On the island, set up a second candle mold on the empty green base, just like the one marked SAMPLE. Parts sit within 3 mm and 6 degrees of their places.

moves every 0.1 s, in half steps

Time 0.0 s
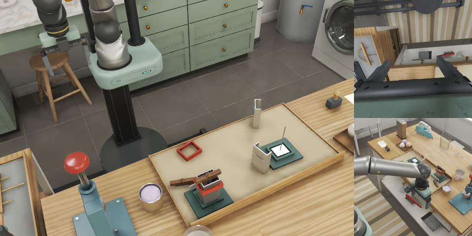C543 R406650473500600500591500542110e415578562

hold
B500504500
B500513500
B500526500
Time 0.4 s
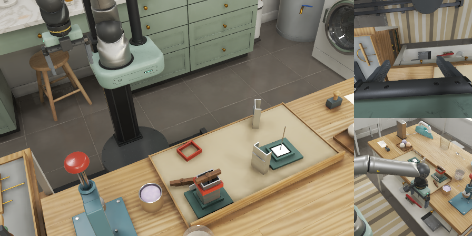C543 R409650474500600500591500542110e417578563

B500538500
B501548501
B501556501
B500560501
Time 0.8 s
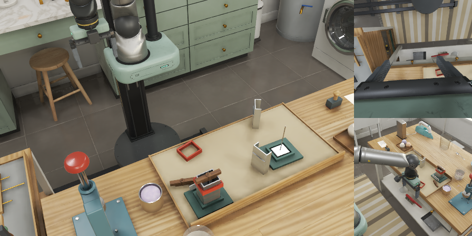C543 R430650484500600500591500542110e436578571

B500561500
B501560500
B501555501
B500548501
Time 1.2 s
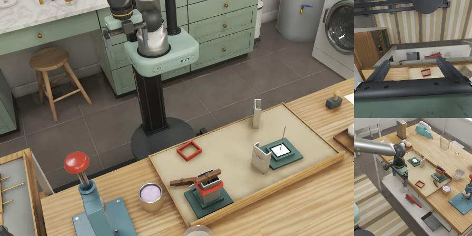C543 R454650495500600500590500543110e460578582

B500539500
B501528500
B501515500
hold
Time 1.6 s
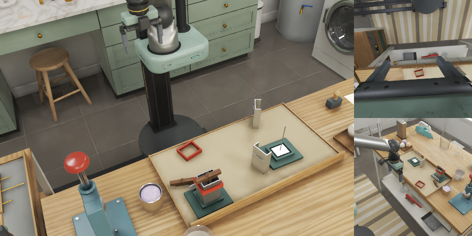C543 R464650499500600500591500543110e473578588

hold
hold
hold
hold
hold
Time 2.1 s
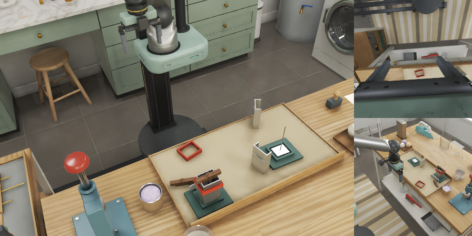C543 R463650499500600500591500543110e472578588

R518506484498500498460
R536514466494498498460
R556524449492496496460
R573530437490496494460
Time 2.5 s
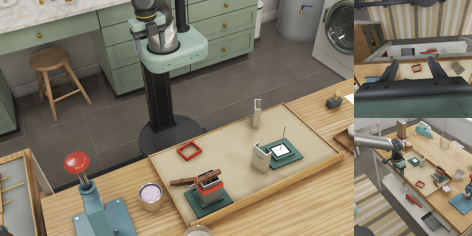C543 R473654490503600495590500544055e474579583

R583534427488496494460
R585534425488494494482
R585532425486494494500
R585534423486496494500
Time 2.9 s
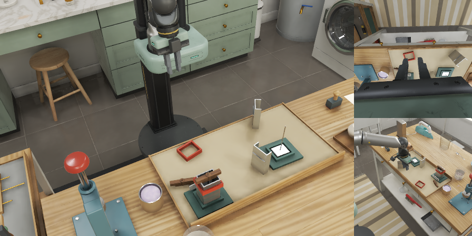C543 R491662473507599487588500548022e478583571

R587534423486496492500
R587534423486494492500
R585534423488494494500
R587534425488496494500
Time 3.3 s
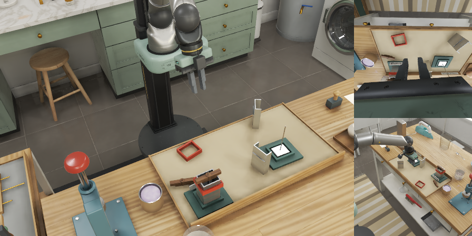C543 R511669456513597479586500551022e484591557

R587534423486496492500
R585532425486494492500
R585534425488494492500
R585536423486496492500
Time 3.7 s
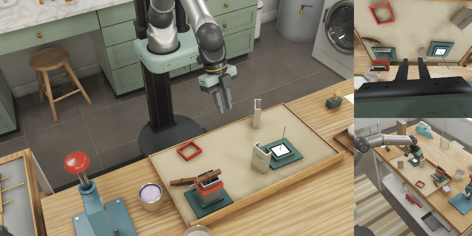C543 R530677439519594471584500554022e492602543

R585538423486496492500
R583538427488496492500
R575536433488496492500
R565534443490496494500
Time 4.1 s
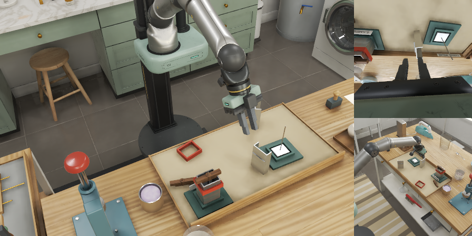C543 R547685424525590464582500557022e500619531

R544530460492498496500
R526526476
R510512490498498498500
hold
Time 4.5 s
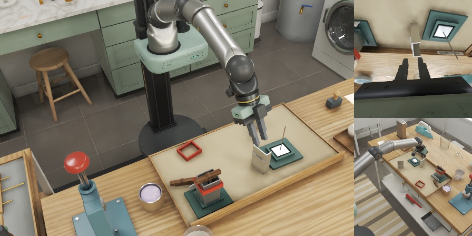C543 R552690419527589462582500558022e504629526

hold
hold
R506518498498500500500
R508536496498498500500
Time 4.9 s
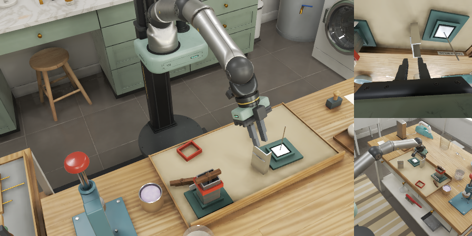C543 R553693419527588462581500558022e504629525

R506550498
R500554498
R500548500
R500534500
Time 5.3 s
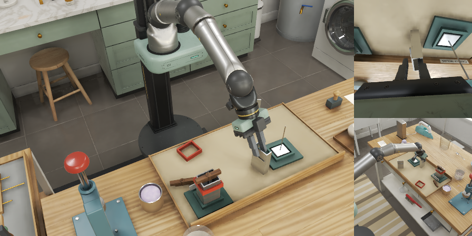C543 R553703419527588462581500559022e504633524

R500514500
R500504500
R500500500500500500478
hold
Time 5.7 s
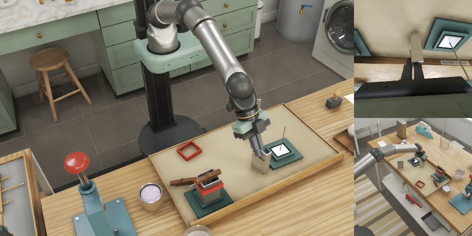C543 R553704419528588462581500559002e504633524

R500500500
hold
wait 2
R500486502
R498472504500498500500
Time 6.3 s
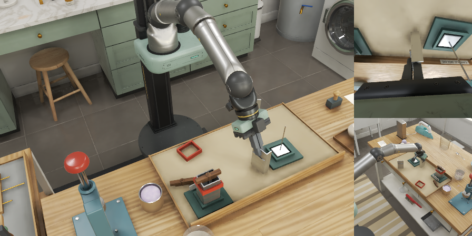C543 R553703419528588462581500559002e504633524

R488468516500490500500
R478472530500482500500
R468478546500476500500
R464486554500472500500
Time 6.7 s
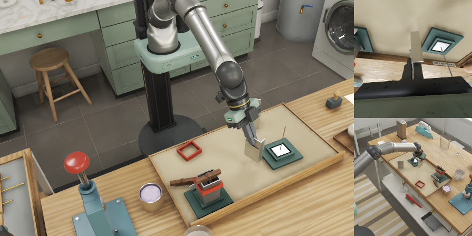C543 R548697427533588466571501570002e498622527

R466498548500474500500
R474508538502478500500
R486516524502486500500
R492520510
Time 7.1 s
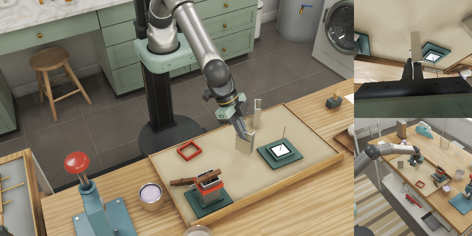C543 R543699434537588471561500579002e489616530

R498516504
hold
hold
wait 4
R498500498
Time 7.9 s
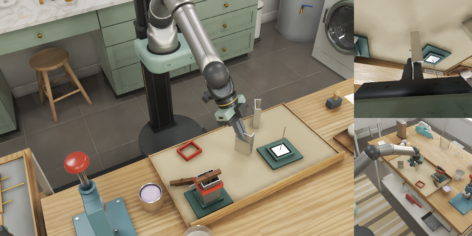C543 R543701434537588471561500579002e489616529

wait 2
R500498500
hold
R500502500
R500508500500498500500
